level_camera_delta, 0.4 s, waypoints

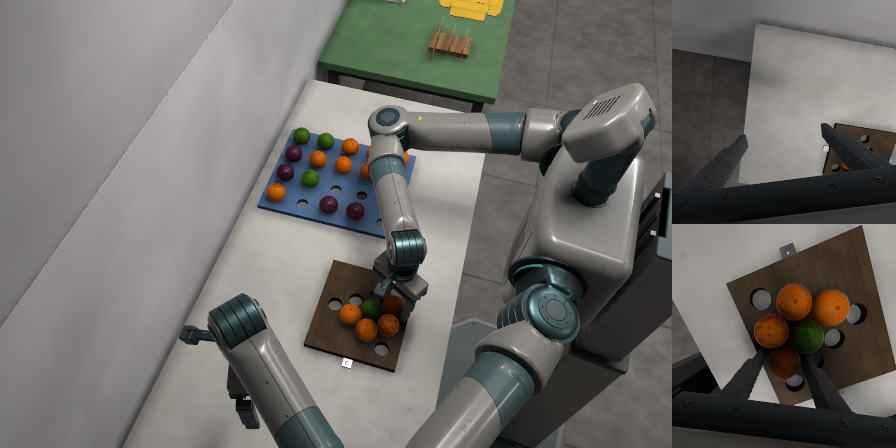R 170 1239 643, 0 100 0, -69 0 73, 67. L -127 1006 357, 0 100 0, -2 0 100, 128. Camera 2079, 2 81 58, 100 -2 0

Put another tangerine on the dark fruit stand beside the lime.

R500473509 L500500500
